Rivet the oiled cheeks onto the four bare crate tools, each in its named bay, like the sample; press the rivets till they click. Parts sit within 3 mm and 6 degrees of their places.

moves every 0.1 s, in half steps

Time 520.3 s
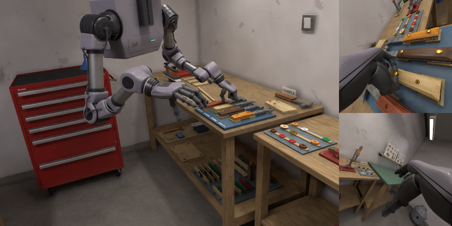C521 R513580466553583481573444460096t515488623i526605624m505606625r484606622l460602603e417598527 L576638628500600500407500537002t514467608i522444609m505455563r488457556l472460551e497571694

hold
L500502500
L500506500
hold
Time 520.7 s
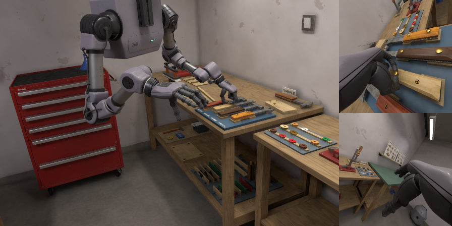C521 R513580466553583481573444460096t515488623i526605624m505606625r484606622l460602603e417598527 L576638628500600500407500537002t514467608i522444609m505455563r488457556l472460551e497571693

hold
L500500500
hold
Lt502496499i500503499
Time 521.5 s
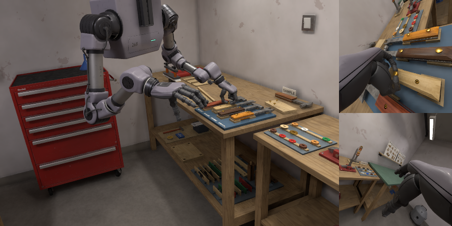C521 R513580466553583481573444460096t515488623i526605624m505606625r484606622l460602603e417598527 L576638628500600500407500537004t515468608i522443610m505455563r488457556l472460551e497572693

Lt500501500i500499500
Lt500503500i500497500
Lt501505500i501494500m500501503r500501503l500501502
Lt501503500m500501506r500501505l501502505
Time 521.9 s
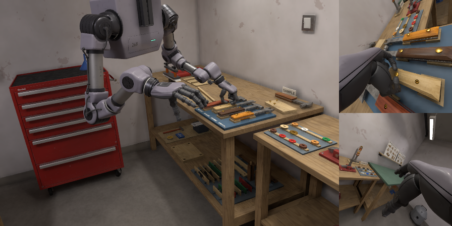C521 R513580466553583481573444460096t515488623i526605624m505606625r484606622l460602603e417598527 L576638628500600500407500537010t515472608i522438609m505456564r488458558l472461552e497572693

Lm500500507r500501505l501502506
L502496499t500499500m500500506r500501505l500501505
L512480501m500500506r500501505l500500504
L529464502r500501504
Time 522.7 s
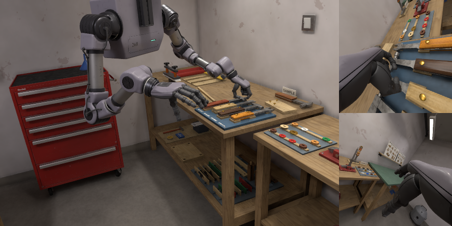C521 R513580466553583481573444460096t515488623i526605624m505606625r484606622l460602603e417598527 L597632628499600500407499538010t515471608i522436609m505456574r489460566l473462559e515566695

L609500506
L610500504
L610500504
L611500506
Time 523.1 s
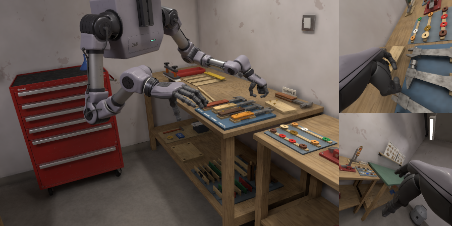C521 R513580466553583481573444460096t515488623i526605624m505606625r484606622l460602603e417598527 L620632629499600500407499538010t515471609i522436609m505456574r489460566l473462559e527573684

L609506506
L604512504
L580522502
L551530500
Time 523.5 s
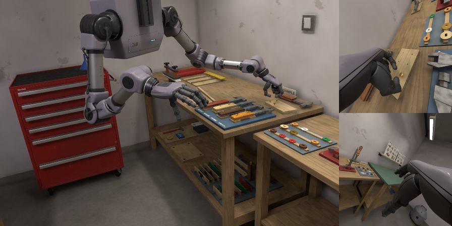C521 R513580466553583481573444460096t515488623i526605624m505606625r484606622l460602603e417598527 L639635630499600500407499538010t515471609i522436609m505456574r489460566l473462559e540578667

L521524501
L504512500
L500502500
hold
hold
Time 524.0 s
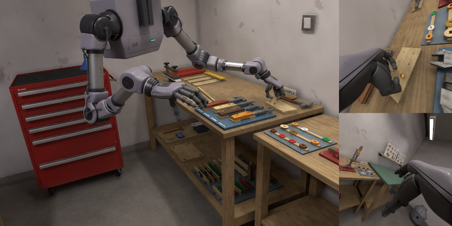C521 R513580466553583481573444460096t515488623i526605624m505606625r484606622l460602603e417598527 L641637630500600500407500538010t515471609i522436609m505456574r489460566l473462559e541579663

hold
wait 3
L501510497
L499522494
L499528494
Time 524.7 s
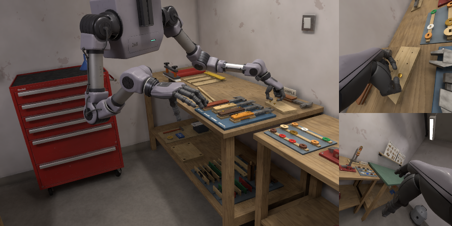C521 R513580466553583481573444460096t515488623i526605624m505606625r484606622l460602603e417598527 L641640629500600500407499538010t515471609i522436609m505456574r489460566l473462559e541580661

L499526498
L500524500
L500520500
L502514499
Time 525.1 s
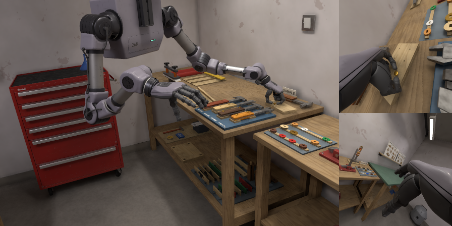C521 R513580466553583481573444460096t515488623i526605624m505606625r484606622l460602603e417598527 L641645629500600500407499538010t515471609i522436609m505456574r489460566l473462559e541581658

hold
L500500500
hold
Lt501498500i500501501
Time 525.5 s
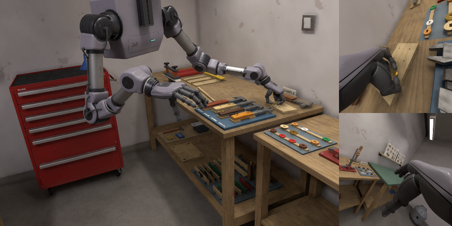C521 R513580466553583481573444460096t515488623i526605624m505606625r484606622l460602603e417598527 L641645629500600500407500538010t515471609i522436609m505456574r489460566l473462559e541581658

Lt501495500i500505501
Lt500495500
Li500506500
Lt500498500i500504499
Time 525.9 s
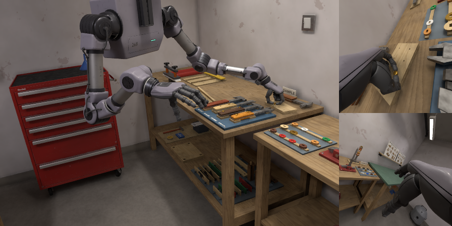C521 R513580466553583481573444460096t515488623i526605624m505606625r484606622l460602603e417598527 L641645629500600500407500538003t515467609i522442610m505456574r489460566l473462559e541581658

Lt500502499i500501499
Lt501499498i500503498m500500499r500500499l500500499
Lt501496497i500504497m500500497r500500497l500500497
L500498500
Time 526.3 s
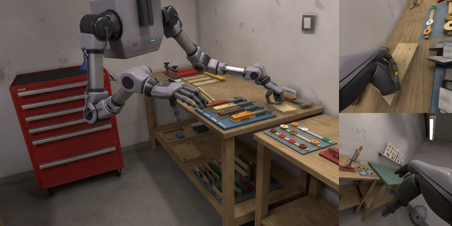C521 R513580466553583481573444460096t515488623i526605624m505606625r484606622l460602603e417598527 L641645629500600500407500538003t516467608i522443609m505456573r489460565l473462558e541581658

L500486500t501495499i500505499m500500497r500500497
L498468501m500500497r500500497l500500498
L488442499m500500497l500500498
L473428499i500505497m500500497r500500497l500500498
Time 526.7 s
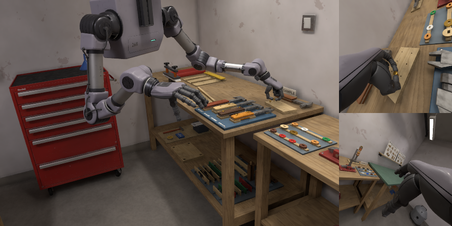C521 R513580466553583482573444460096t515488623i526605624m505606625r484606622l460602603e417598527 L639636629500600500407500537002t516467608i522444610m505456568r489460561l473462555e540580662

L441440497m500500497l500499498
L409462494m500500497r500499497l500499498
L388484493498500501500
L386496492i500504498m500500497r500499498l500499498
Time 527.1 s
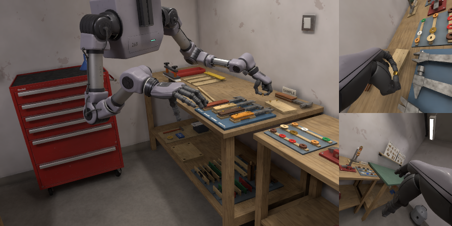C521 R513580466553583482573444460096t515488623i526605624m505606625r484606622l460602603e417598526 L621629628500600500407500537002t516467608i522444609m505456565r488459557l473461553e531574680

L386500492
L388502493
L388502493m500499499r500499499l500499499
L386502492
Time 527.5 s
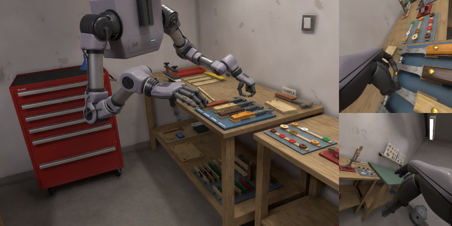C521 R513580466553583482573444460096t515488623i526605624m505606625r484606622l460602603e417598526 L597629627501600500407500537002t516467608i522444610m505456563r488458556l472460551e519567693

L384502493
L384502493
L388504493
L393506493
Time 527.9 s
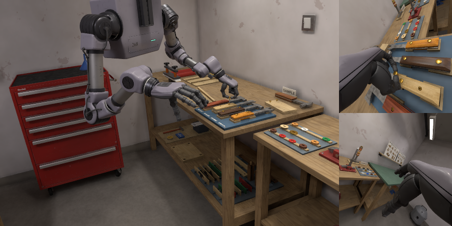C521 R513580466553583482573444460096t515488623i526605624m505606625r484606622l460602603e417598527 L574629625501600500407500537002t516467608i522444610m505455563r488458556l472459551e502567697

L415514493
L443518496
L471514498
hold
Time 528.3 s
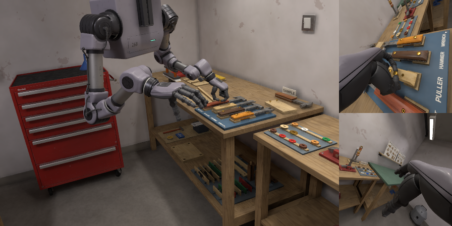C521 R513580466553583481573444460096t515488623i526605624m505606625r484606622l460602603e417598527 L563632624500600500407500537002t516467608i522444610m505455563r488458556l472459551e484571692

L502500499
hold
hold
Lt500495498r500499500
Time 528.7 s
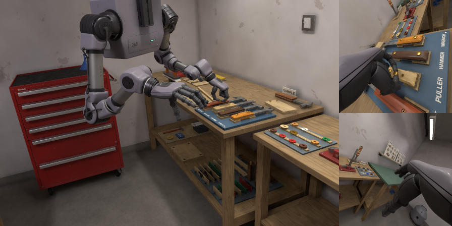C521 R513580466553583481573444460096t515488623i526605624m505606625r484606622l460602603e417598527 L563632624500600500407500537002t516467608i522444610m505455563r488458556l472459551e484572692

hold
hold
hold
hold
hold
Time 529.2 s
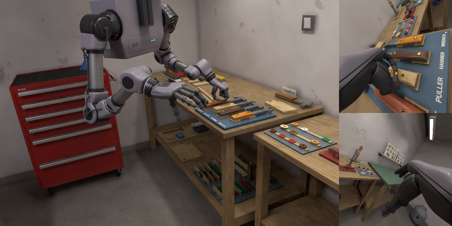C521 R513580466553583481573444460096t515488623i526605624m505606625r484606622l460602603e417598527 L563632624500600500407500537002t514467608i522444610m505455563r488457556l472459551e484572692

L499512494
L499522487
L499522487
L500516496
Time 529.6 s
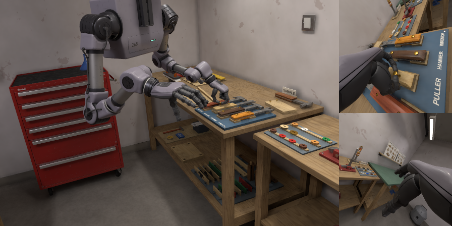C521 R513580466553583481573444460096t515488623i526605624m505606625r484606622l460602603e417598527 L563635622500600500407500537002t514467608i522444610m505455563r488457556l472459551e481576687

L501512502
L500510500
L500506500
L500502500
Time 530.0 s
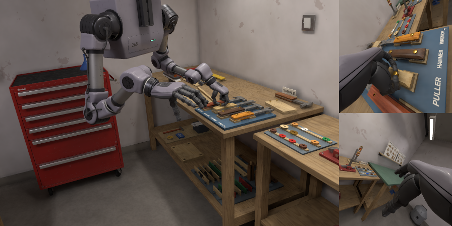C521 R513580466553583481573444460096t515488623i526605624m505606625r484606622l460602603e417598527 L563638622500600500407500537002t514467608i522444610m505455563r488457556l472459551e480577685

hold
hold
hold
hold
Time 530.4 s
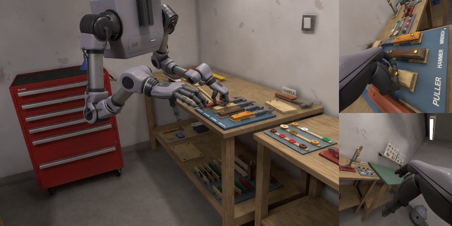C521 R513580466553583481573444460096t515488623i526605624m505606625r484606622l460602603e417598527 L563638622500600500407500537002t514467608i522444610m505455563r488457556l472459551e480577685

L500504500
L500506500
L500506500
hold
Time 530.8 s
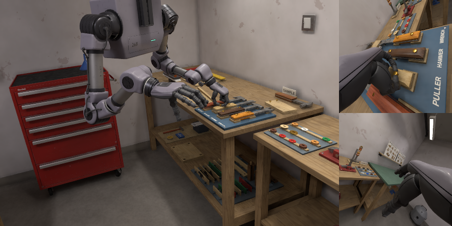C521 R513580466553583481573444460096t515488623i526605624m505606625r484606622l460602603e417598527 L563639622500600500407500537002t514467608i522444610m505455563r488457556l472459551e479578685

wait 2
Lt501497499i500502499
Lt500501500i500501500
Li500499500
Lt500501500
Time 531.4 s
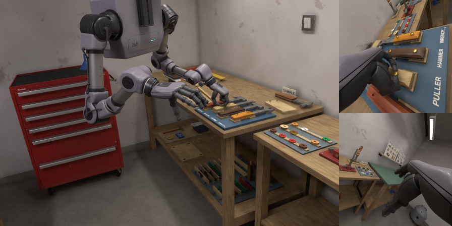C521 R513580466553583481573444460096t515488623i526605624m505606625r484606622l460602603e417598527 L563638622500600500407500537004t514468608i522444610m505455563r488457556l472459551e479578685

Lt500501500i500498500
hold
Lt500505500i500494500m500500501
Lt501506500i501492500m500501505r500502504l500502504
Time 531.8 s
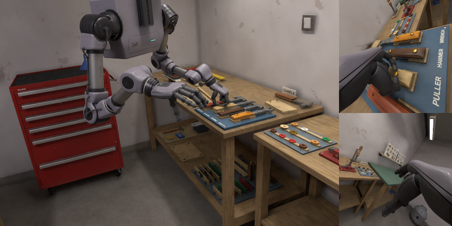C521 R513580466553583481573444460096t515488623i526605624m505606625r484606622l460602603e417598527 L563638622500600500407500537006t514470608i522441610m505455563r488457556l472459551e479578685

Lt501504500m500502507r500501505l500501504
Lt501500500i500498500m500502508r500501505l500501504
L505488502t500498500m500500506r500501505l500501504
L515470504t500498500m500499504r500501505l500501504
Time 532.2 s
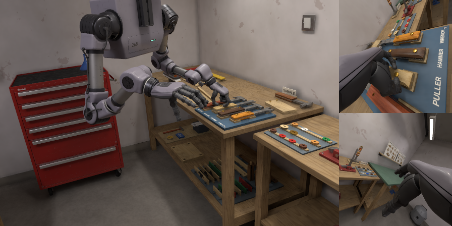C521 R513580466553583481573444460096t515488623i526605624m505606625r484606622l460602603e417598527 L563638623500600500407500537011t515473608i522435610m505457572r488459562l473461556e480577686

L543464511r500501504l500501504
L577474519r500501502
L600486526m500500501
L610494528
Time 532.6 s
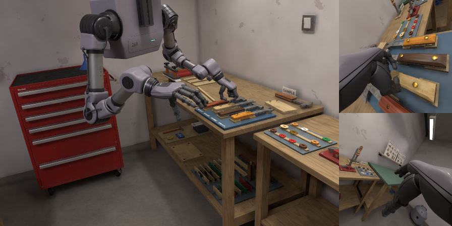C521 R513580466553583481573444460096t515488623i526605624m505606625r484606622l460602603e417598527 L577632626500600500407500537010t515471608i522436610m505456574r489460566l473462560e502568696

L608498527
L608500527
L606500528
L608500527
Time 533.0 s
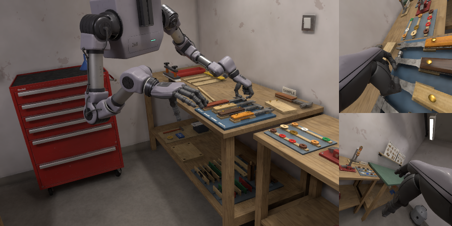C521 R513580466553583481573444460096t515488623i526605624m505606625r484606622l460602603e417598527 L600632632499600500407499537010t515471608i522436610m505456574r489460566l473462560e520562696

L608498527
L608500527
L610500528
L608500527
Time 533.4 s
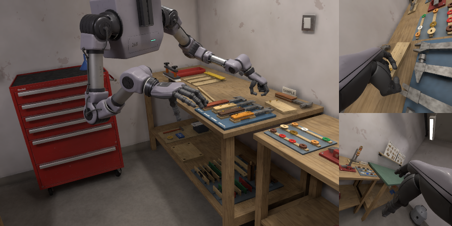C521 R513580466553583481573444460096t515488623i526605624m505606625r484606622l460602603e417598527 L623632638499600499407500537010t515471608i522436610m505456574r489460566l473462560e531567687

L606504528
L606510528
L589518520
L563528512
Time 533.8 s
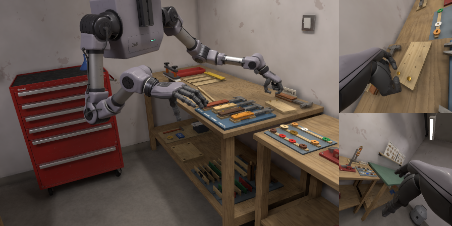C521 R513580466553583481573444460096t515488623i526605624m505606625r484606622l460602603e417598527 L644634643499600499407500537010t515471608i522436610m505456574r489460566l473462560e544572671

L532528507
hold
hold
hold
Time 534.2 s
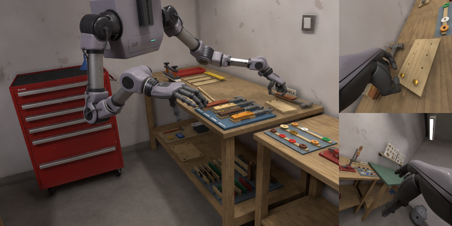C521 R513580466553583481573444460096t515488623i526605624m505606625r484606622l460602603e417598527 L649637644500600500407500537010t515471608i522436610m505456574r489460566l473462560e548573664

L500502500
hold
hold
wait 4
L500510496
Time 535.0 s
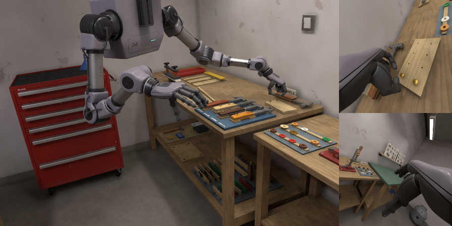C521 R513580466553583481573444460096t515488623i526605624m505606625r484606622l460602603e417598527 L649637644500600500407500537010t515471608i522436610m505456574r489460566l473462560e548573664

L501520493
L501526493
L502526495
L501524497
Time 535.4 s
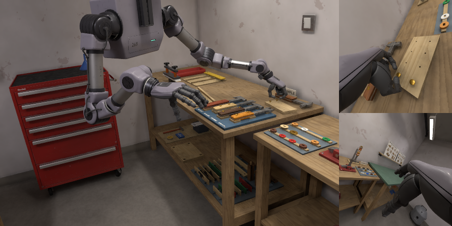C521 R513580466553583481573444460096t515488623i526605624m505606625r484606622l460602603e417598527 L649642643500600500407500537010t515471608i522436610m505456574r489460566l473462560e548575660

L499522498
L500512500
hold
hold
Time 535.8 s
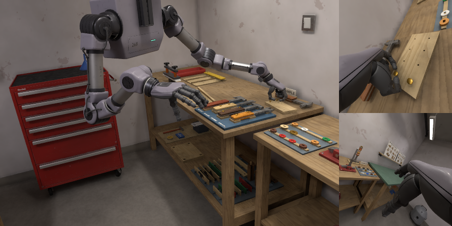C521 R513580466553583481573444460096t515488623i526605624m505606625r484606622l460602603e417598527 L649645643500600500407500537010t515471608i522436610m505456574r489460566l473462560e549575658

hold
Lt500499500i500502500
Lt500496500i499505500
hold
Lt500496500i499505500
Li499505500
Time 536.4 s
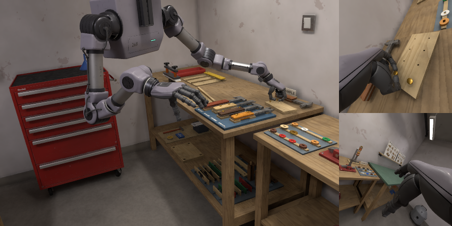C521 R513580466553583481573444460096t515488623i526605624m505606625r484606622l460602603e417598527 L649645643500600500407500537003t515467608i522442610m505456574r489460566l473462560e549575658

Lt500498500
Lt500501499i500501499
Lt501498498i500502497m500500498r500500499l500500498
Lt501496498i500504497m500500497r500500497
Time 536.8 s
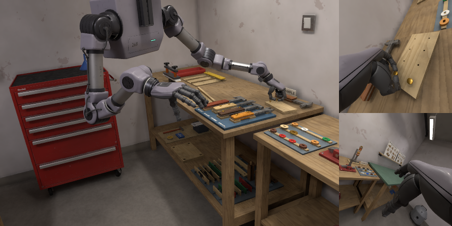C521 R513580466553583481573444460096t515488623i526605624m505606625r484606622l460602603e417598527 L649645643500600500407500537003t515467608i522443609m505456573r489460565l473462559e549575658

L500490500m500500497l500500497
L500476500t501496499i500504499m500500497r500500497
L500454500t501496499m500500497r500500497l500500498
L500438500t501495499i500504499m500500497l500500498
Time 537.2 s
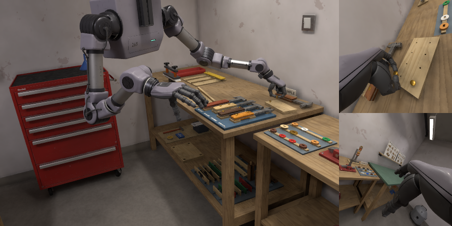C521 R513580466553583481573444460096t515488623i526605624m505606625r484606622l460602603e417598527 L649638643500600500407500537002t515467608i522444609m505456569r489460561l473462556e548574662

L500436500i500505498m500500497r500500497l500500498
L500448500m500500497r500499497l500500498
L500470500
L500490500t501495498m500500497r500499498l500499498
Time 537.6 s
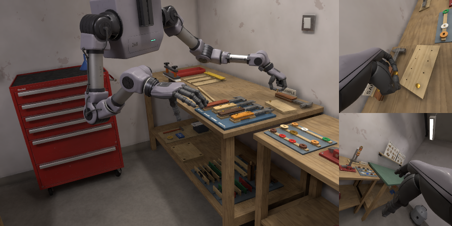C521 R513580466553583481573444460096t515488623i526605624m505606625r484606622l460602603e417598527 L649629643500600500407500537001t515466608i522444609m505456566r488459558l473462554e547571668

hold
hold
L500500500m500499498r500499499l500499498 B499501500
B492502496
B479505488
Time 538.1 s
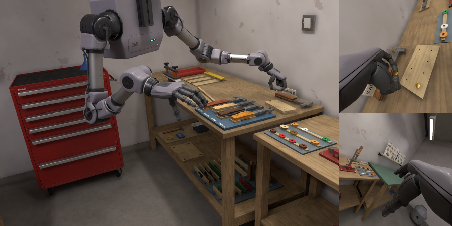C521 R513580466553583481573444460096t515488623i526605624m505606625r484606622l460602603e416598528 L649629642500600500407500538002t515466608i522444609m505455563r488458556l472460551e547571669

B464508479
B451512471
B444513468
B441514466
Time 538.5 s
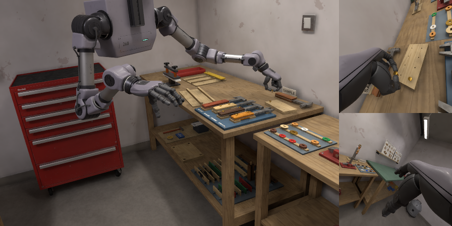C521 R491580477552583477569444455096t515488623i526605624m505606625r484606622l460602603e400598545 L640629643500600500410500545002t515466608i522444609m505455562r488458556l472460551e541571676

B444514467
B452512471
B463509478
B476505486
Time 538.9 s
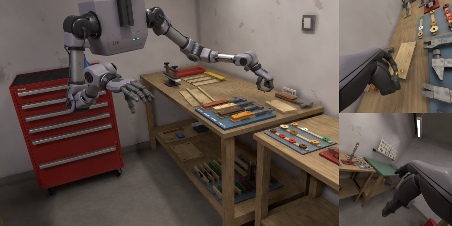C521 R468580492549583473565444449096t515488623i526605624m505606625r484606622l460602603e383598567 L630629644500600500415500552002t515466608i522444609m505455562r488458556l472460551e535571686

B490502494
hold
hold
hold
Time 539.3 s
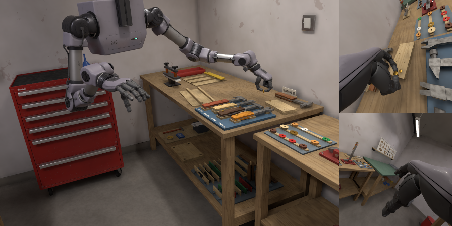C521 R465580493549583472565444448096t515488623i526605624m505606625r484606622l460602603e381598570 L630629644500600500415500553002t515466608i522444609m505455562r488458556l472460551e534571687

hold
hold
L496500500
L472500502500498500500
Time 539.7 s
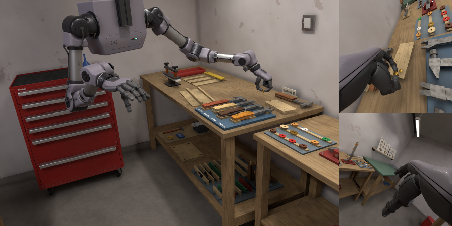C521 R465580493549583472565444448096t515488623i526605624m505606625r484606622l460602603e381598570 L629629644500600500415500553002t515466608i522444609m505455562r488458556l472460551e534571687

L444500504500496500500
L414502505500494500500
L394500505500492500500
L384500506498490501500
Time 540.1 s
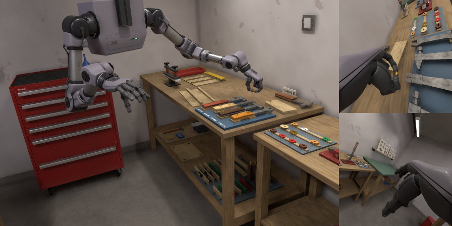C521 R465580494549583473565444448096t515488623i526605624m505606625r484606622l460602603e381598570 L613629645500600501413500549002t515466608i522444609m505455562r488458556l472460551e525568703

L384500503498490501500
L384500503499492503500
L384502503499492503500
L388504506498490501500
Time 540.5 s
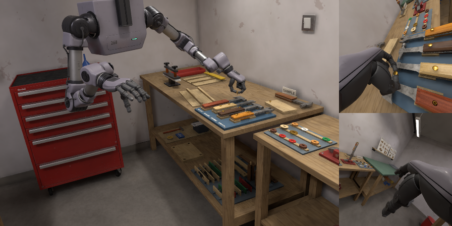C521 R465580493549583473565444448096t515488623i526605624m505606625r484606622l460602603e381598570 L592629646500600500410500544002t515466608i522444609m505455562r488458556l472460551e518557719

L392506506500490500500
L414512505501492502500
L439518502
L470514501499498503500
